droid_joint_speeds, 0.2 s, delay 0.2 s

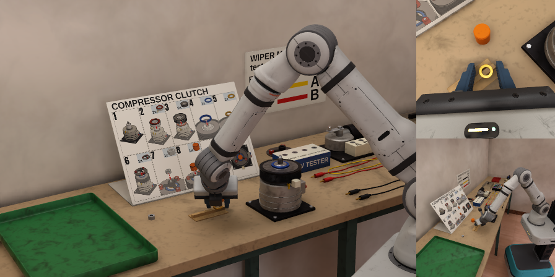R joints -16 36 110 -68 43 -51, 623 12 26, 35 -55 -75, -84 -54 0, 37. Torso joints 412. Base. Camera -374 1388 781, 57 -76 -32, -81 -59 -3

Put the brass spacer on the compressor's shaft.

[0.00, 0.00, 0.00, 0.00, 0.00, 0.00, 1.00, 0.000, 0.000, 0.000, 0.00]
